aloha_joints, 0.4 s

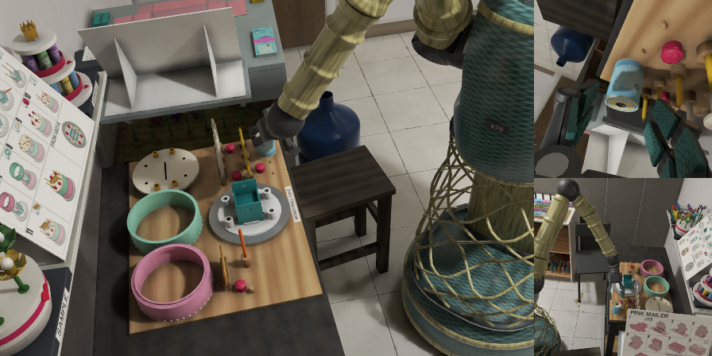R joints 146 -12 -24 128 -34 -40 133, 480 -487 105, -35 -61 -71, 86 -50 0, 66. Torso joints 520. Camera 1337 366 1104, -50 -52 -69, -64 76 -11
[2.539, -0.202, -0.422, 2.230, -0.591, -0.695, 2.317, 0.59, 0.520]

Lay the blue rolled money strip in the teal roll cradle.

[2.448, -0.194, -0.450, 2.231, -0.598, -0.620, 2.354, 0.59, 0.520]
